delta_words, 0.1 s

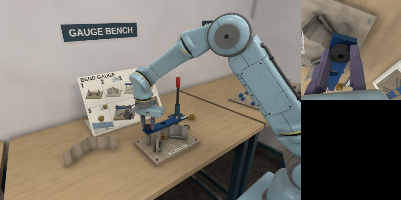R -35 378 638, 0 100 0, -91 0 41, 29. Camera 492, -1 39 92, 100 3 0

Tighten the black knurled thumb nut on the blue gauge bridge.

R right 5 down 1 away 6 cw 27 close 29
